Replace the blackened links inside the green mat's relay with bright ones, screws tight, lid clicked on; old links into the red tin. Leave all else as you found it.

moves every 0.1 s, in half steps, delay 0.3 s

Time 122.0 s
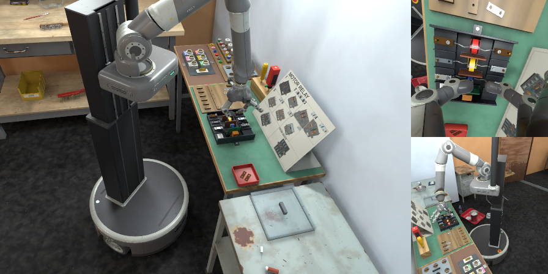C546 R557748537504600501598496521021t500476658i530624657m500521660r470625657e521586527

R490500610502590501500e440526615
R490500614502592501500e434532610
R491500617502594501500
R491502617502594501500
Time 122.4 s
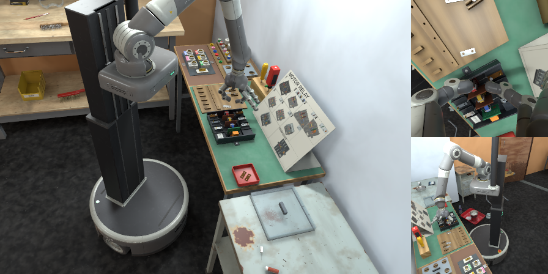C546 R556748561502600499588498453021t500476658i530624657m500521660r470625657e510591553

R490504614502594501500
R492524597503580499500e456556563
R495554571503558499500e483568545
R498564539503536499500e499562529
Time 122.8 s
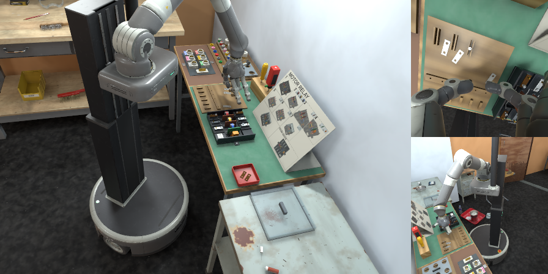C546 R554748587500600499533499406021t500476658i530624657m500521660r470625657e495601574

R499554515e510542512
R499532502e512522502
Re507506499
R500502496500500500500
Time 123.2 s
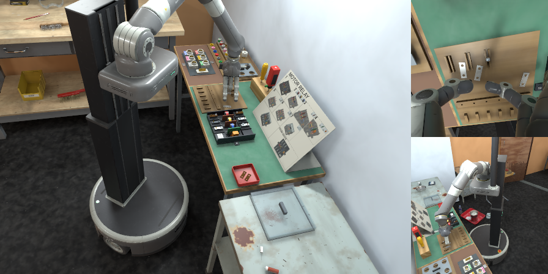C546 R553760598500600500503500400021t500476658i530624657m500521660r470625657e493614582

hold
hold
R501508498501498498500
R498526499500496500500
